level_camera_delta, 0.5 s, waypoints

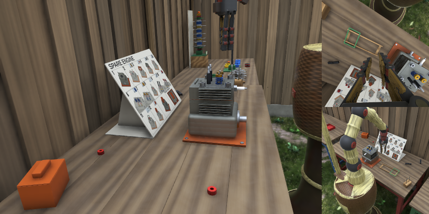R 255 105 1015, 0 100 -2, 24 -1 -97, 22. Base. Camera 381, -2 33 94, 100 7 0

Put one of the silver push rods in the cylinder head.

R562531690501520499500
